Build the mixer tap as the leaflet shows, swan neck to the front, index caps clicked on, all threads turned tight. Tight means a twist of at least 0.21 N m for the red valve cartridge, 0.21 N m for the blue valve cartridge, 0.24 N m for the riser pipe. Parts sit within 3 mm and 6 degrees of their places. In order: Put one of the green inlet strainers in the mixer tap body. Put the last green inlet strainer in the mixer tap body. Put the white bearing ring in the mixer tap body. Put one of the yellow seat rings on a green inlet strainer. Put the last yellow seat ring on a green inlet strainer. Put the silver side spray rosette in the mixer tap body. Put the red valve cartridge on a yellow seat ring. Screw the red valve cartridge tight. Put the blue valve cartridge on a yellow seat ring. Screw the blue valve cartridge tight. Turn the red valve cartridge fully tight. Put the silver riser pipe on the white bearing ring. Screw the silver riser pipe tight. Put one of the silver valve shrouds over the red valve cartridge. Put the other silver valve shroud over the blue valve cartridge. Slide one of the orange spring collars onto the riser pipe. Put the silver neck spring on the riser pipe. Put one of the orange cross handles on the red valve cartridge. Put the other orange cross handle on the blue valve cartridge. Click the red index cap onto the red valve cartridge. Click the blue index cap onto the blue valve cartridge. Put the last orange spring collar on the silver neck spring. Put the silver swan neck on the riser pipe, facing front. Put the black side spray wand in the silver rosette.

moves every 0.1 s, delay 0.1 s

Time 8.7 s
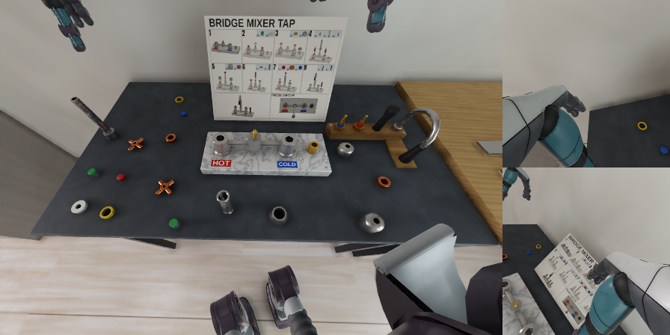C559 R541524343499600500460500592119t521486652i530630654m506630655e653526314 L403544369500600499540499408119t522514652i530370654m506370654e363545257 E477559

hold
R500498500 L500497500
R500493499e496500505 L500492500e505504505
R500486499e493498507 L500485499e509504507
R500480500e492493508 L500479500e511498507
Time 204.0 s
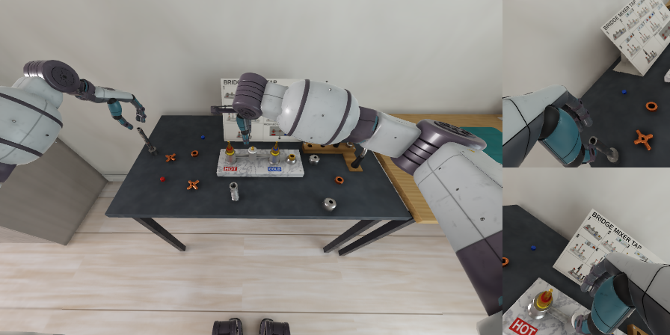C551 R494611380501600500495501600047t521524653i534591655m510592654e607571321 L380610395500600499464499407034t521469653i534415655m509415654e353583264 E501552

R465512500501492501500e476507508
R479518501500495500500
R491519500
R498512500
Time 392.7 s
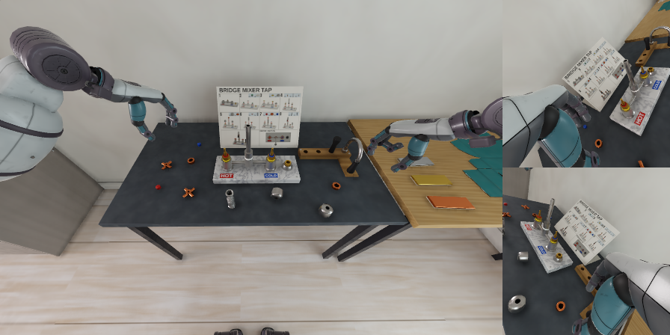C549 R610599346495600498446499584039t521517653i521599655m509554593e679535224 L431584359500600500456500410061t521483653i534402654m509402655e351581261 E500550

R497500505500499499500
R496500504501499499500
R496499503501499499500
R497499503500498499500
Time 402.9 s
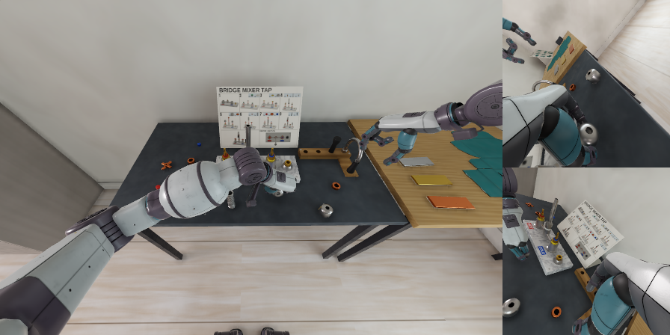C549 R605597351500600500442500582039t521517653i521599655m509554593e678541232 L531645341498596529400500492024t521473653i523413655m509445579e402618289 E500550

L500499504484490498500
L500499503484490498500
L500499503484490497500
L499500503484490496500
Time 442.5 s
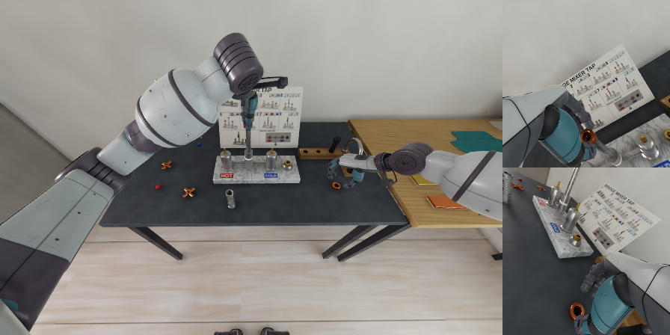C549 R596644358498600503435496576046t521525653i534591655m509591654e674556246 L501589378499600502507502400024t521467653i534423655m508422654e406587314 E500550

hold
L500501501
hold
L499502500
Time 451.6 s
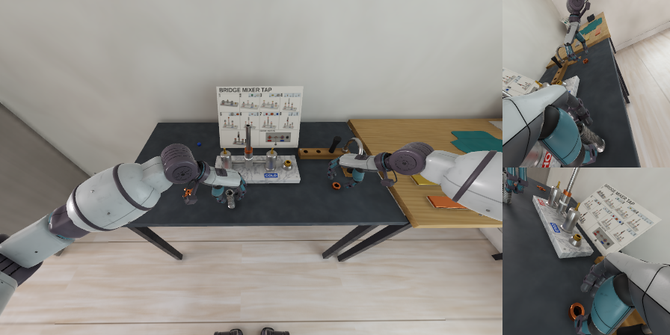C549 R596644357498600503435496576046t521525653i534591655m509591654e674556246 L484642331500600499410500457035t522470653i534415654m509415654e365604263 E500550

Lt500497500i500504500m500505500
Lt499497500i500504500m500505500
Lt499496500i500504500m500505500
Li500504500m500505500
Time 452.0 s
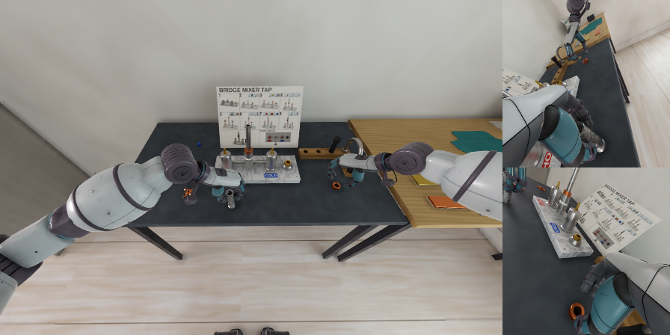C549 R596644357498600503435496576046t521525653i534591655m509591654e674556246 L484642331500600499410500457027t522467653i534419654m509421654e365604263 E500550

Lt500501500i500504500m499500500
Li500504500
Lt500498500i499500500m500501500
Lt500493499i499500500m500504499
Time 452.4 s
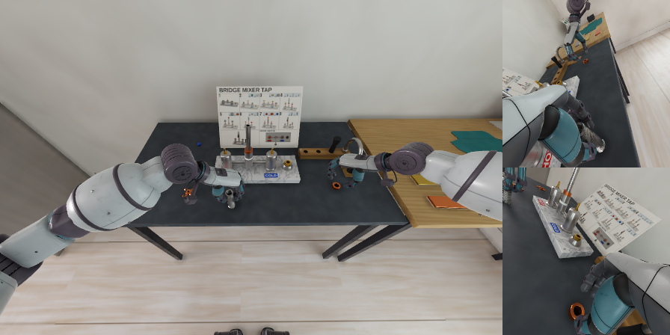C549 R596644357498600503435496576046t521525653i534591655m509591654e674556246 L484642331500600499410500457023t521467653i534424655m509423655e365604263 E500550

Lt501490498i499501499m500505498
Lt500493498m500504498
Li500503499
Lt500494499
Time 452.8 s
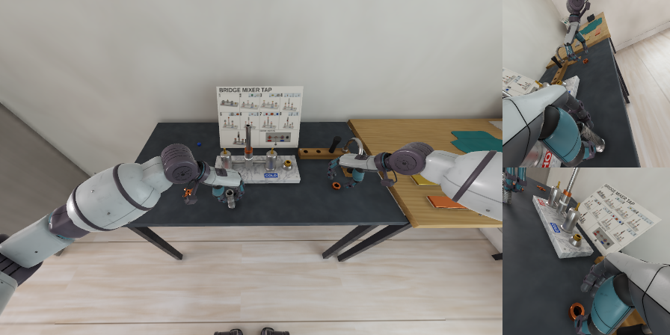C549 R596644357498600503435496576046t521525653i534591655m509591654e674556246 L484642331500600499410500457021t522465653i533423654m509424654e365604263 E500550

Lt500493499
hold
L500499500
L500496500
L500490500t500492498m499505498
L500481500i499503499
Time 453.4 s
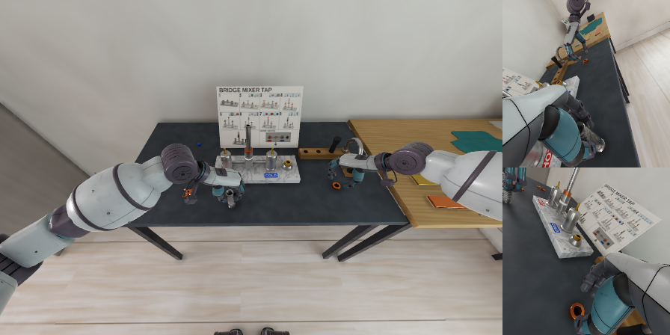C549 R596644357498600503435496576046t521525653i534591655m509591654e674556246 L484641331500600499410500457021t521465653i534423654m509424654e365604263 E500550

L500472500
L500462500t500492498i499504499e498485514
L500455499t500491498e498482517
L500449500
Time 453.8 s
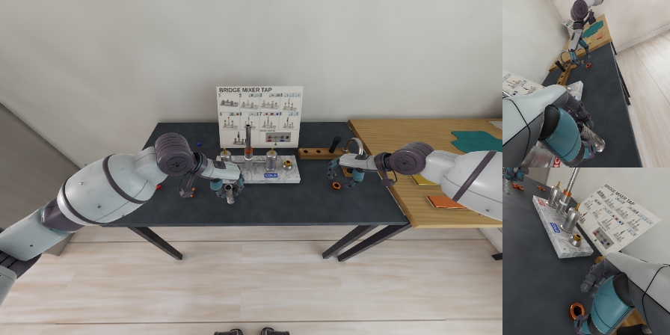C549 R596644357498600503435496576046t521525653i534591655m509591654e674556246 L484630331500600499410500457021t521464653i533423654m508424654e364600267 E500550

L501448500i500504499
L501448501
L502448504
L505451512501500500500
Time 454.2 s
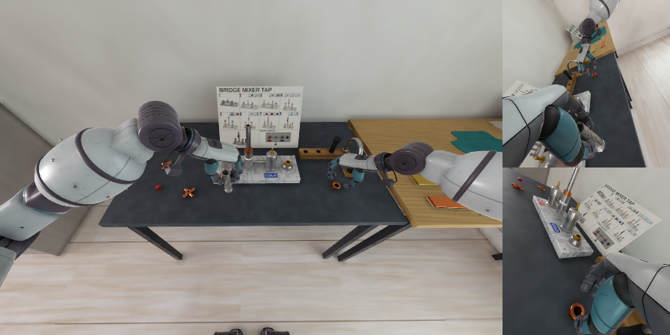C549 R596644357498600503435496576046t521525653i534591655m509591654e674556246 L484608331500600500410500457020t521464653i534423654m508424654e364593275 E500550

L508455521502500499500
L512462530503500499500
L514467537504500499500
L515471541504500499500
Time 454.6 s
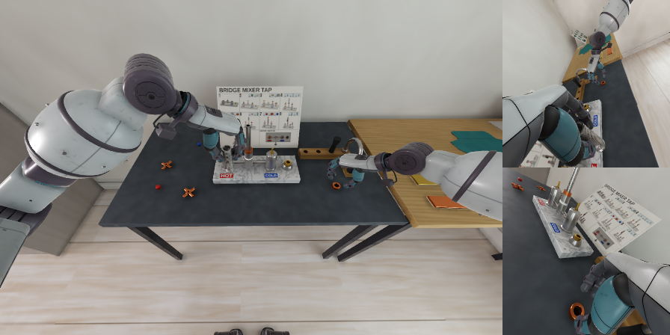C549 R596644357498600503435496576046t521525653i534591655m509591654e674556246 L487589340501600503410502457020t521464653i534423654m508424654e370587287 E500550

L515473541505500499500
L516473540505500498500
L516473540505500498500
L515474540505500499500
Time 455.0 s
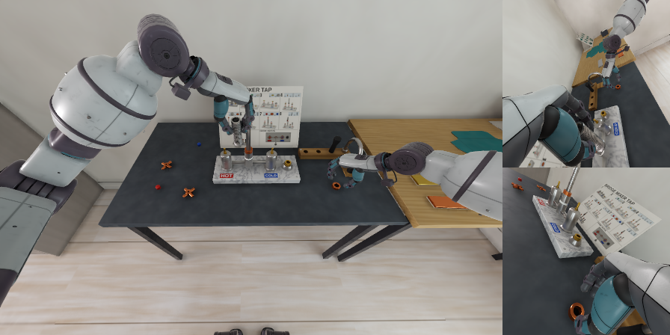C549 R596644357498600503435496576046t521525653i534591655m509591654e674556246 L493579355502600508410505458020t521464653i534423654m508424654e381582300 E500550

L514478537506500499500
L511492528
L506507518503499499500
L502513508
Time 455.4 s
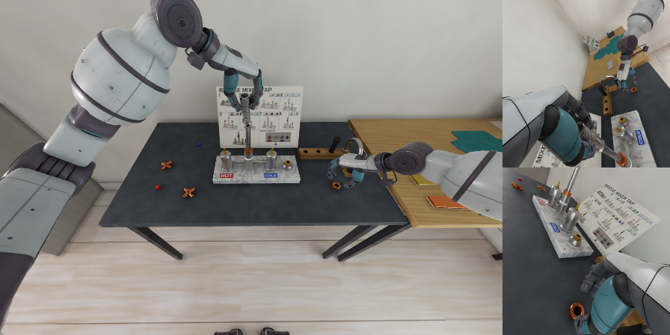C549 R596644357498600503435496576046t521525653i534591655m509591654e674556246 L499570373504599514410509458020t521464653i534423654m508424654e389578309 E500550

L500511502
hold
L500502499
hold
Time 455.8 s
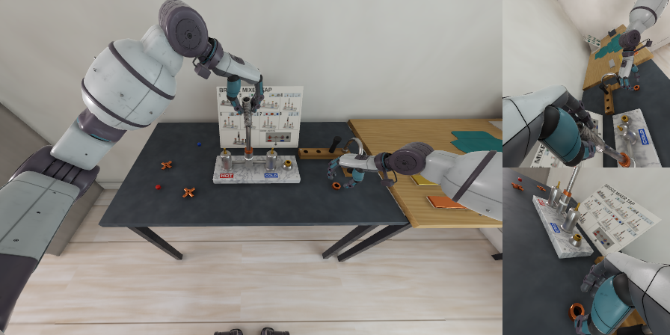C549 R596644357498600503435496576046t521525653i534591655m509591654e674556246 L500574375504599515410510458020t521464653i534423654m508424654e390580308 E500550

hold
L500502499
L499505499
L499505499
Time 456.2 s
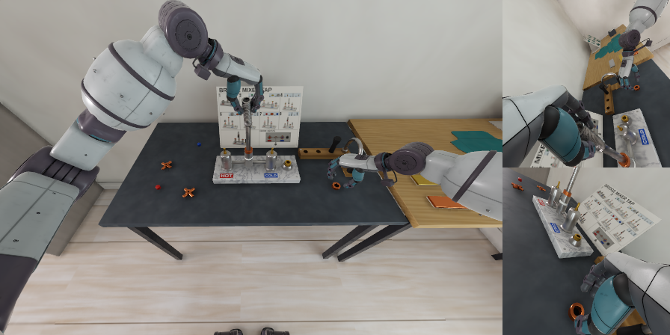C549 R596644357498600503435496576046t521525653i534591655m509591654e674556246 L500574375504599516410511458020t521464653i534423654m508424654e390581308 E500550

L500504500
L501503501
L501503501
L501502501
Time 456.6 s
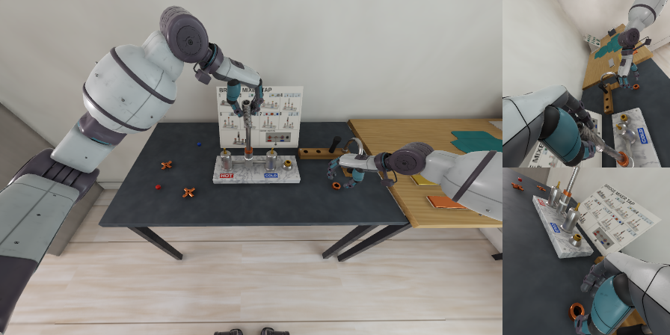C549 R596644357498600503435496576046t521525653i534591655m509591654e674556246 L500576375504599516410511458020t521464653i534423654m508424654e390582307 E500550

L500502501
L500502500
hold
hold
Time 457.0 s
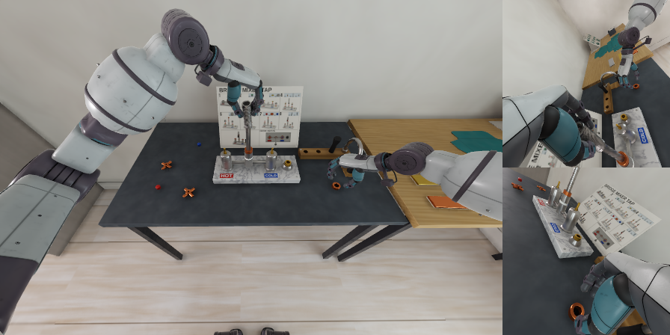C549 R596644357498600503435496576046t521525653i534591655m509591654e674556246 L500577375504599516410511458020t521464653i534423654m508424654e390582307 E500550

L500500500
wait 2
L500500501499500500500
L500501502497500501500
L501502504495500502500
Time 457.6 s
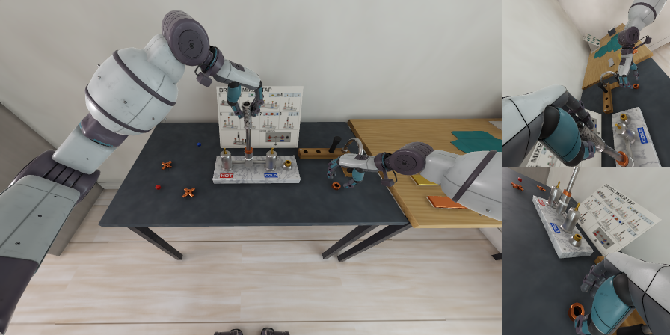C549 R596644357498600503435496576046t521525653i534591655m509591654e674556246 L500578375504599515410510458020t521464653i534423654m508424654e390582307 E500550

L502503506493500502500
L503505507490500502500
L503508507490500503500
L502517505494500502500e505500503
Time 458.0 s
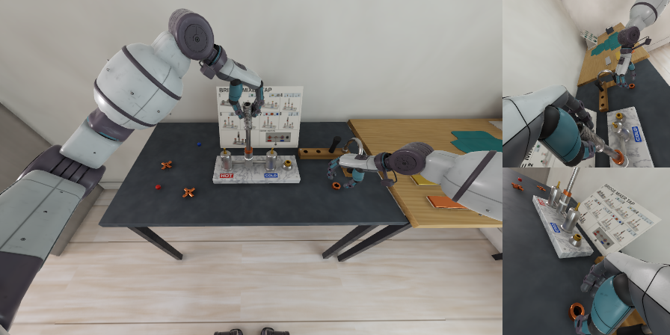C549 R596644357498600503435496576046t521525653i534591655m509591654e674556246 L500579377502600507410505457020t521464653i534423654m508424654e393581310 E500550

L500526502
L499530500
L499530500
L500530500
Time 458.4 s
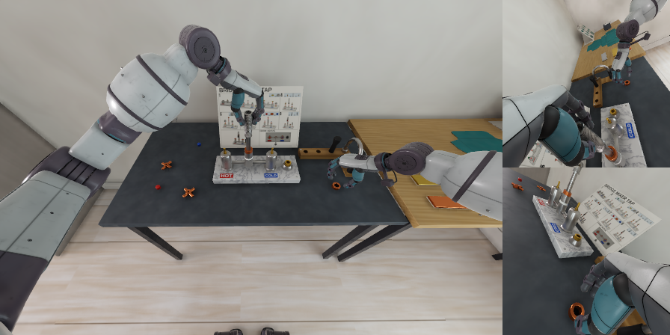C549 R596644357498600503435496576046t521525653i534591655m509591654e674556246 L501589378500600499410500457020t521464653i534423654m508424654e394583309 E500550

L501530500
L500524500
L500518500
L500512500
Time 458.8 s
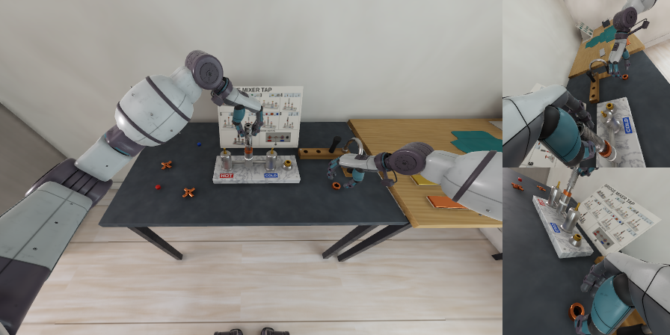C549 R596644357498600503435496576046t521525653i534591655m509591654e674556246 L500601378500600499410500457020t521464653i534423654m508424654e393589306 E500550

L500509500t500493498i499503499m500503499
Lt500498500i500501500m500501500
Lt500501500i500499500m500499500
hold
